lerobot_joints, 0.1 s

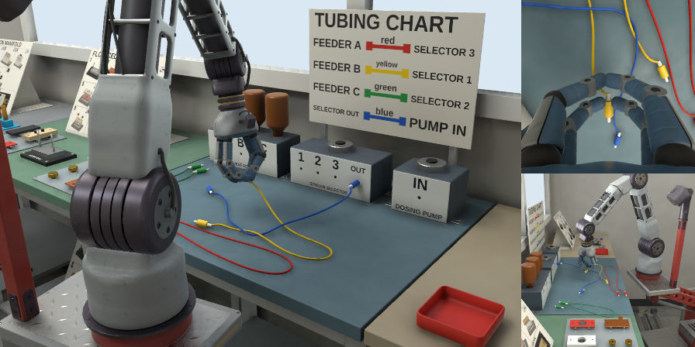R joints -12 17 120 -12 52 -127, 692 48 84, -12 -20 -97, -85 53 -1, 0, tips 18 -8 142, 18 2 140, -18 11 144, -18 -11 144. Torso joints 405. Base. Camera -270 -540 512, 82 46 -35, 48 -88 -3
{"j1.pos": -12.5, "j2.pos": 17.2, "j3.pos": 120.1, "j4.pos": -12.1, "j5.pos": 52.4, "j6.pos": -127.4, "grip.pos": 0, "thumb_x.pos": 18.4, "thumb_y.pos": -7.6, "thumb_z.pos": 142.2, "index_x.pos": 18.4, "index_y.pos": 2.2, "index_z.pos": 140.4, "middle_x.pos": -18.4, "middle_y.pos": 11.1, "middle_z.pos": 143.9, "ring_x.pos": -18.4, "ring_y.pos": -11.2, "ring_z.pos": 144.0, "t1.pos": 405.0, "forward.pos": 0.0, "left.pos": 0.0, "turn_left.pos": 0.0}

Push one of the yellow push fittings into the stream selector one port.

{"j1.pos": -8.8, "j2.pos": 22.3, "j3.pos": 112.3, "j4.pos": -8.4, "j5.pos": 56.7, "j6.pos": -115.5, "grip.pos": 0, "thumb_x.pos": 18.4, "thumb_y.pos": 7.2, "thumb_z.pos": 133.4, "index_x.pos": 18.4, "index_y.pos": -18.4, "index_z.pos": 127.5, "middle_x.pos": -18.4, "middle_y.pos": -20.1, "middle_z.pos": 125.6, "ring_x.pos": -18.4, "ring_y.pos": 20.4, "ring_z.pos": 125.1, "t1.pos": 405.0, "forward.pos": 0.0, "left.pos": 0.0, "turn_left.pos": 0.0}
